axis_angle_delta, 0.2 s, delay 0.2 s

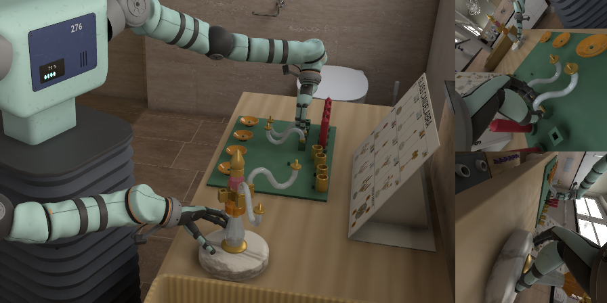R 469 35 36, 80 14 -59, -11 99 8, 79, tips 3 -6 103, 13 87 104, 3 85 105. L 378 599 69, 4 2 -100, -36 93 0, 26, tips 13 -20 104, 20 -59 105, 6 -58 105. Base. Camera 1036 -834 818, -47 74 -48, 84 55 2

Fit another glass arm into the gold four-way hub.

right position: 0.1 -0.1 -0.7; rotation: -0.58 0.81 -0.08 0.6; gripper: 7.8; thumb: 1.0 0.0 0.1; index: 0.5 -0.2 0.1; middle: 0.0 0.0 0.0
left position: 0.1 0.0 -0.3; rotation: 0.88 0.39 0.26 0.1; gripper: 1.8; thumb: 0.0 -0.4 0.0; index: 0.0 0.6 0.0; middle: 0.0 0.5 0.0
base: 0.0 0.0 0.0
